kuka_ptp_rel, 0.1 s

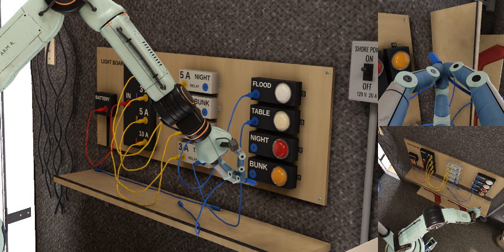R joints 32 28 105 101 21 81, 564 -281 200, 69 -9 -72, -64 39 -66, 0, tips 0 -3 147, 5 5 148, -5 5 148. Torso joints 246. Base. Camera -320 -1475 583, 52 84 -18, 85 -52 2

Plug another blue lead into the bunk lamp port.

PTP_REL {A1 -0.41, A2 2.24, A3 -0.47, A4 2.27, A5 5.42, A6 -4.71}
GRIP(70.6)
